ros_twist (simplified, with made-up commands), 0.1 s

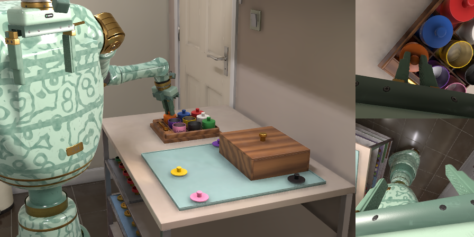R 344 -225 480, 0 0 -100, 0 -100 0, 110. L -64 730 73, 5 25 -97, 99 -12 2, 18. Base. Camera 1042 -780 670, -55 77 -32, 82 57 -1

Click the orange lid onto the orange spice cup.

right_twist: {linear: {x: 0.000, y: 0.000, z: 0.000}, angular: {x: 0.00, y: 0.00, z: 0.00}}
right_gripper: {position: 0.110}
left_twist: {linear: {x: 0.000, y: 0.000, z: 0.000}, angular: {x: 0.00, y: 0.00, z: 0.00}}
left_gripper: {position: 0.030}
cmd_vel: {linear: {x: 0.000, y: 0.000}, angular: {z: 0.00}}
